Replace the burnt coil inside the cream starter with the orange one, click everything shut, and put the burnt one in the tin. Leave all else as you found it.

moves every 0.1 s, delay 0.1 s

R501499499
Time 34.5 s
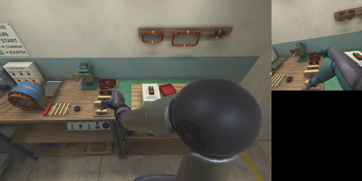C544 R459621361430559540527471592096t515488623i521606624m504606625r487607622l472604602e523532272

Rm500498500
Ri498500500m500481499r500489501l500498501
Ri496500500m500456485r500458494l502476507
Ri495500500m502445462r502437467l506446496
Rm502459456r503449447l507439468
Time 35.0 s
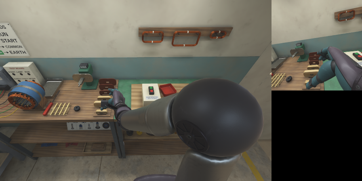C544 R459621361430559540527471592086t515488623i518605624m504573618r487577620l473589608e523532272

Ri498500500m502482469r502476456l505461455
Rr501496479l501489465
Rm500499494l500501484
Rt500501500i500499500m500500495r500501495l500501494
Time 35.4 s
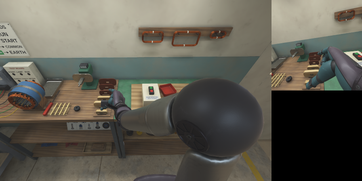C544 R459621361430559540527471592071t515488623i516605624m506544579r490539571l479538566e523532272

R508499504499500499500t500505501i500496501r500501496l501500497
R518499511498499497500t500506501i500495501
R530499520496498494500t500509502i500491502l500500499
R538498526495497492500t500520503i500479503m500500497r500500497l500500498
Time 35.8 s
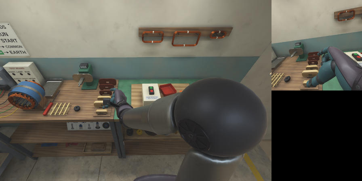C544 R462621364431561539526471592064t515493624i516601625m506544574r490540566l479539560e524532272

R545499530493497491500t500509502i500491502m500500499r500500499l500500499
R550501533492497491500t500516501i500485501m500500497r500500498l500500498
R550502533491497491500t500490498i500511498m500500502r500500502l500500501
R546503531492497492500
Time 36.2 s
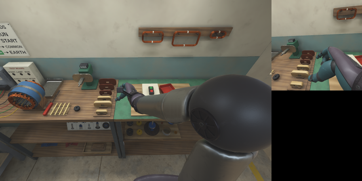C544 R477621374436570530520477595039t515509627i516584628m506544572r490540564l478539558e529532273

R542504527493496492500
R538504524493497493500t500495499
R533504521494497495500
R528503518495498497500e536508518
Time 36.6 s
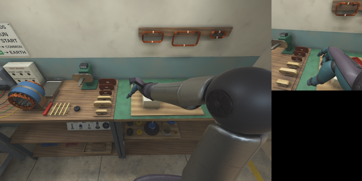C544 R491624383441578521514485598059t515496625i516597626m506544574r490540566l478539560e539533279

R525502515496498498500e527508515
R523502514497498498500
R522503514496497497500
R526506517495497497500
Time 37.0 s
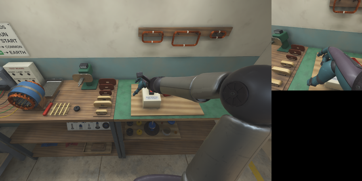C544 R498624388443580516512489599059t515496624i516597626m506544574r490540566l478539560e549535284

R536510525492495497500
R547515531491494498500
R552519533491492500500
R550519530494493503500
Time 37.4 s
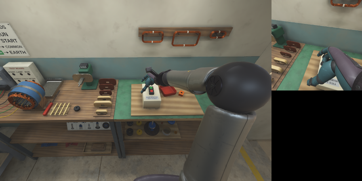C544 R512629397445583505505498600059t515496624i516597626m506544574r490540566l478539560e547538292

R543518526498495504500e527524532
R533514519501498504500
R519508511502499502500
hold
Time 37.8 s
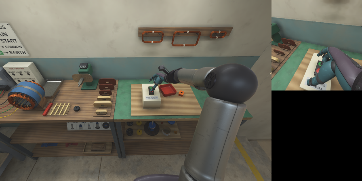C544 R526635405441581499499501600059t515496624i516597626m506544574r490540566l478539560e554546303

hold
R500499499
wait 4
R501499498
hold
hold
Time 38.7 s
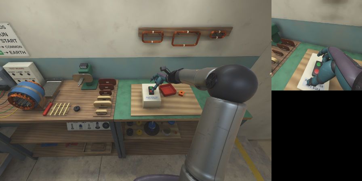C544 R527635406441581499499500600059t515496624i516597626m506544574r490540566l478539560e556547304

R500499499
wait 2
R501503503
R501508507
R502516511
R502521512
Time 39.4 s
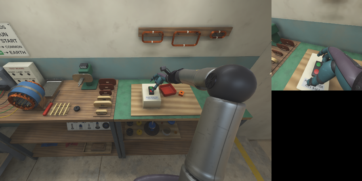C544 R527636407441581499499500600059t515496624i516597626m506544574r490540566l478539560e556548306

R502523510
R501521506
R500519502501500500500
R500519500
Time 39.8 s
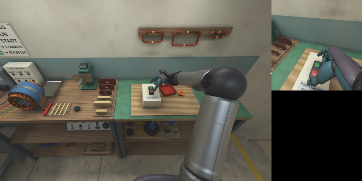C544 R527643410441581499499500600059t515496624i516597626m506544574r490540566l478539560e557553311

R500518499
R500516499e509510506
R500510499
R501505499
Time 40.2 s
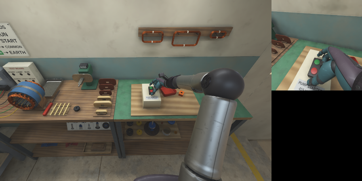C544 R527650411441581500499500600059t515496624i516597626m506544574r490540566l478539560e560556313

hold
Rt500503500i500497500
Rt500512500i500488500
hold
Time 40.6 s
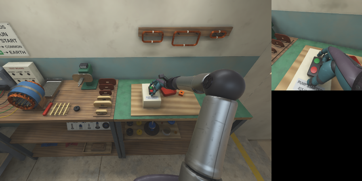C544 R527651411441581500499500600056t515498625i516595626m506544574r490540566l478539560e561557314

Rt500511500i500489500
Rt500502500i500498500
Rt501516500i501484500m500500498r500501498l501500498
Rt501529497i502471497m500500497r500500497
Rt502536495i503465494m500500497r500500497l501500497
Rm500500497r500500497l501500497
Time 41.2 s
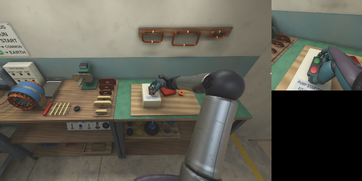C544 R527651411441581500499500600044t515506625i516587626m506544572r490540564l479539558e561557314

Rt502536494i503464493m500500497r500500497
Rm500500497r500500497l500500498
Rm500500497r500500497l500500498
hold
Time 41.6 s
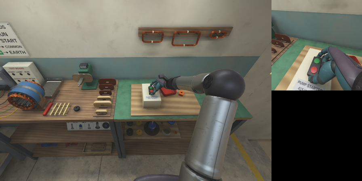C544 R527651411441581500499500600044t515506625i516586626m506544568r490540561l479539555e561557314

Rm500500497r500501497l500501498
hold
R500498499m501500497l500501498
R500496499r499501498
R500495499
R500493499m500501499r500501499l500501499
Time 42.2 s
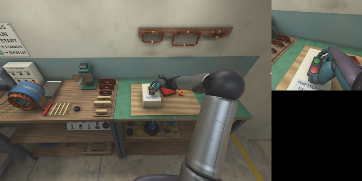C544 R527651411441581500499500600044t515506625i516586626m507544564r490541557l479540552e561557314

R501492499
R501491499t504536494r500502499
R501490499
R501495499
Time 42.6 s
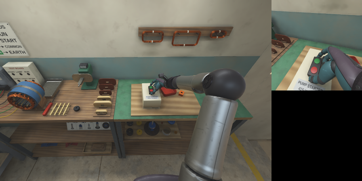C544 R527649411441581500499500600044t515506625i515586626m507545563r490542556l478541551e560556313

hold
R501498499
hold
hold
hold
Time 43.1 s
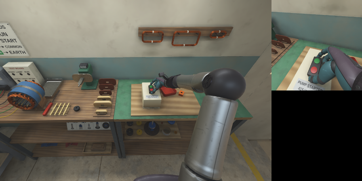C544 R527648411441581500499500600044t515506625i516586626m507545563r490543556l478541551e560556313

R500489499t503534495i502466494
R500478499t503531496i502470495
R500463499t503529496i502472496
R502451498t503527497i503473497
R509447498t502526497i502474497e489481481
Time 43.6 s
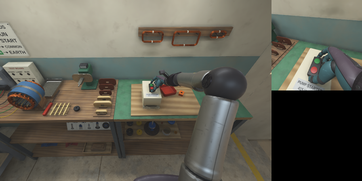C544 R527643411441581500499500600045t515506625i515587625m507545563r490543556l478541551e557553310

R519449497500501500500t502525497i502475497e495484482
R536463495500502500500t502524498i502476498e505490485
R551479493500503500500e512496489
R562494491500504500500e520502494
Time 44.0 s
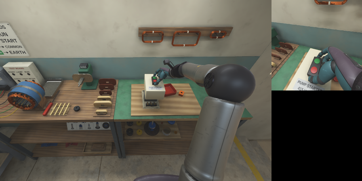C544 R533626410441581500500500600045t515506624i515587626m507545563r490543556l478541551e555547304

R566503491500504500500e523506498
R568508491500504501500t501524498i501477498e525508501
R568510491500504501500e526511503
R569510491500505500500i502477498e527513503
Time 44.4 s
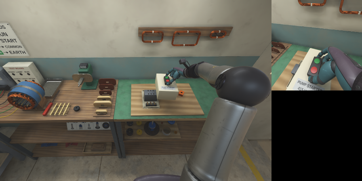C544 R554626408441581503505500600045t515506624i515587626m507545563r490543556l478541551e562548302

R568511490499504500500t502523498e527515503
R567510491500504500500e527516503
R564509491500504500500e527517504
R553507492e523515503
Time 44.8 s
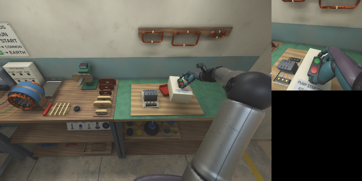C544 R578630405441581506510500600045t514506624i515587626m507545563r490543556l478541551e571553303

R538505494500503500500e517512502
R521502496
hold
hold
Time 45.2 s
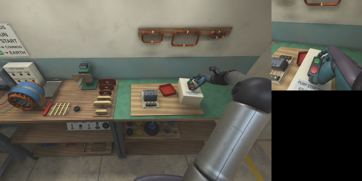C544 R592633403441581508513500599045t514506624i515587626m507545563r490543556l478541551e577557304

hold
hold
hold
hold
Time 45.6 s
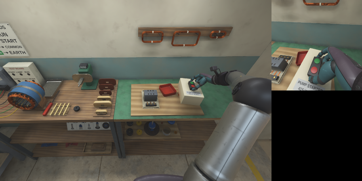C544 R593633403441581508514500599045t514506624i515587626m507545563r490543556l478541551e578557304

R498498499
hold
hold
hold
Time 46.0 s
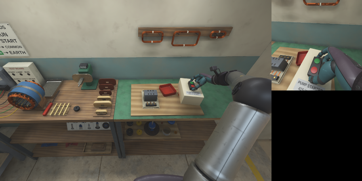C544 R593633403441581508514500599045t514506624i515587626m507545563r490543556l478541551e578557304

hold
R508501498
R518504497500501500500
R534510496500502499500
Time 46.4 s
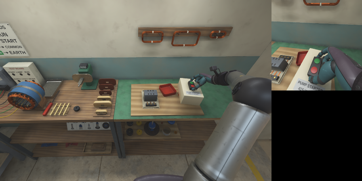C544 R593633403441581508514500599045t515506624i515587626m507545563r490543556l478541551e578557304

R547514494500503499500
R556517493500504499500
R560518492500504500500e530532504
R561518492500504500500e532537503
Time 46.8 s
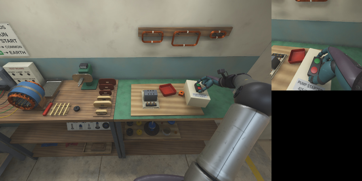C544 R608637401442581510517500599045t515506624i515587626m507545563r490543556l478541551e584564306

R561518492500505499500e532539502
R561518492500505499500
R558518492500505499500
R550518493t503523499
